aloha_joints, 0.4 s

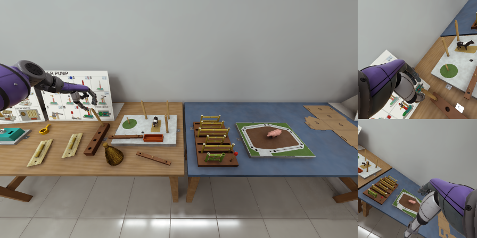R joints -4 83 91 121 102 -115 27, 274 -400 471, 0 0 -100, 100 0 0, 96, tips 15 -12 123, 21 106 124, 4 106 125, -13 107 122. L joints 111 55 -99 46 121 -53 -44, 623 445 183, -1 1 -100, -90 43 1, 31, tips 15 -24 125, 23 -70 126, 6 -70 125, -10 -40 66. Torso joints 461. Base. Head 0 45. Camera 154 0 551, 71 0 -70, 0 -100 0
[1.929, 0.955, -1.719, 0.810, 2.105, -0.925, -0.763, 0.32, 0.015, -0.024, 0.125, 0.023, -0.070, 0.126, 0.006, -0.070, 0.125, -0.010, -0.040, 0.066, -0.066, 1.443, 1.582, 2.116, 1.781, -2.002, 0.465, 1.00, 0.015, -0.012, 0.123, 0.021, 0.106, 0.124, 0.004, 0.106, 0.125, -0.013, 0.107, 0.122, 0.461, 0.000, 0.000, 0.000, 0.001, 0.780]

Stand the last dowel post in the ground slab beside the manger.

[1.828, 0.937, -1.678, 0.779, 2.130, -0.860, -0.819, 0.15, 0.015, -0.032, 0.125, 0.023, -0.060, 0.126, 0.006, -0.062, 0.126, -0.010, -0.040, 0.066, -0.066, 1.442, 1.582, 2.116, 1.780, -2.002, 0.464, 1.00, 0.015, -0.012, 0.123, 0.021, 0.106, 0.124, 0.004, 0.106, 0.125, -0.013, 0.107, 0.122, 0.461, 0.000, 0.000, 0.000, 0.001, 0.780]
